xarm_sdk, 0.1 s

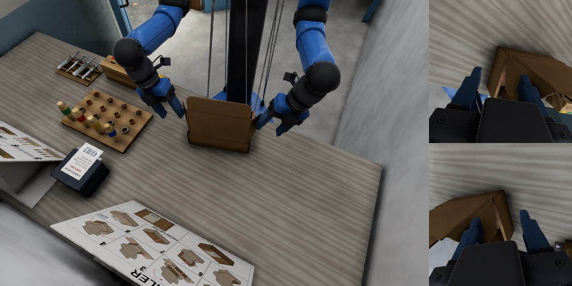R 524 -153 152, 6 37 -93, -6 -93 -37, 60. L 515 158 152, 8 -37 -92, 11 -92 38, 60. Base. Camera 960 92 770, -50 -12 -86, -22 98 -1
right.set_servo_cartesian([523.8, -152.9, 152.3, -158.0, -1.6, -4.6])
right.set_gripper_position(539)
left.set_servo_cartesian([514.6, 158.4, 152.2, 157.7, -1.8, 7.5])
left.set_gripper_position(540)
base.move(0.0, 0.0, 0.0)

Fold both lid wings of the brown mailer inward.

right.set_servo_cartesian([520.7, -145.4, 151.9, -157.9, -1.5, -4.5])
right.set_gripper_position(543)
left.set_servo_cartesian([512.4, 150.1, 151.9, 157.6, -1.7, 7.4])
left.set_gripper_position(543)
base.move(0.1, 0.1, 0.0)
